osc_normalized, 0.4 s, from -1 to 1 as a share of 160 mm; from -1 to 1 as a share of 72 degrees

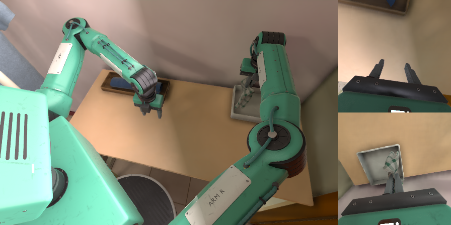R 777 -51 157, 4 3 -100, -55 83 0, 4. L 407 156 92, 0 0 -100, 55 -83 0, 60. Base. Camera 211 -235 751, 32 44 -84, 75 -66 -6

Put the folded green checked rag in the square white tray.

[0.128, -0.174, -0.373, 0.000, 0.000, 0.000, 1.00, 0.000, -0.002, 0.001, 0.000, 0.000, 0.000, -0.09, 0.000, 0.000, 0.000]
